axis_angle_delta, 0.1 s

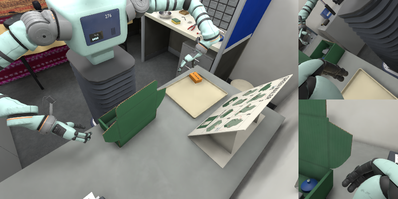R 394 -291 946, -6 64 -77, 100 10 0, 30, tips 13 18 104, 18 60 105, 3 61 105. L 383 322 948, 0 -1 -100, 20 98 -1, 81, tips 13 11 103, 18 -89 104, 3 -89 105. Base. Camera 771 -311 1484, -48 45 -75, 65 76 3

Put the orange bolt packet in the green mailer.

right position: 0.0 0.0 0.0; gripper: 3.0; thumb: 0.0 -0.1 0.0; index: 0.1 0.0 0.0
left position: 0.8 5.1 -0.1; rotation: 0.27 0.10 -0.96 2.1; gripper: 8.0; thumb: 0.0 0.0 0.0; index: 0.0 0.0 0.0; middle: 0.0 0.0 0.0
base: 0.0 0.0 0.0
